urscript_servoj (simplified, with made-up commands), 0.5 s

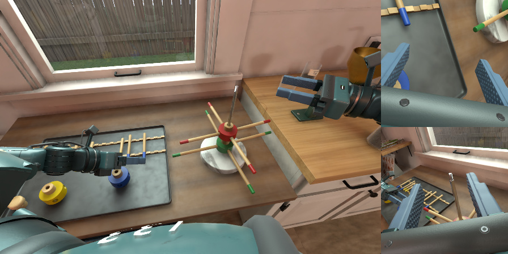R joints 94 47 -108 90 17 37 -110, 543 -55 376, 19 98 -7, 98 -19 0, 56. L joints 74 97 -122 124 6 -5 -84, 352 330 118, 63 -40 -66, -7 -88 47, 88. Torso joints 482. Base. Head 21 45. Camera 105 29 612, 66 25 -71, 36 -93 0
right: servoj([1.6471, 0.8119, -1.8933, 1.5748, 0.3021, 0.6523, -1.9254])
right: rq_move(124)
left: servoj([1.2974, 1.6868, -2.1254, 2.1660, 0.1115, -0.0842, -1.4704])
left: rq_move(52)
set_torso([0.482])
set_base([0.000, 0.000, 0.0000])
set_head([0.3639, 0.7859])

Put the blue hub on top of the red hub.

left: servoj([1.1802, 1.7773, -2.0374, 1.9734, -0.0951, 0.3862, -1.7854])
set_base([0.000, 0.000, 0.0003])
set_head([0.3614, 0.7854])
